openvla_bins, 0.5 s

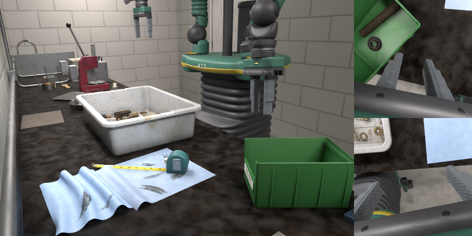R -181 -447 1486, 3 95 31, -62 -23 75, 110. L 241 -24 781, 2 99 17, -47 -14 87, 36. Base. Camera 420, -3 -95 -31

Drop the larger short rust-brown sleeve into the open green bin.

128 128 128 128 128 128 255 66 107 200 132 128 127 83 128 128 128
